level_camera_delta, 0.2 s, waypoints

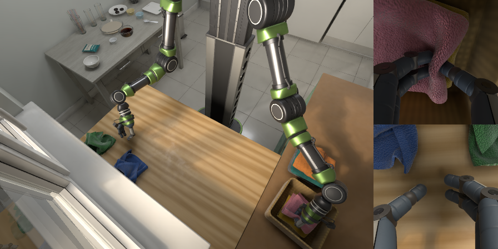R -417 963 533, -27 88 -39, -83 -1 55, 23, tips 0 -21 145, 12 20 146, -12 20 146. L 426 973 100, -5 100 -5, -67 -7 -74, 5, tips 0 11 143, 12 -11 145, -12 -12 145. Base. Camera 1833, -6 85 53, 100 7 0

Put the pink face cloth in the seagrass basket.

R500500500501500500499t500500500i500500500m500501500 L500499499500500500522t500514502i500487502m500488502 B500500500
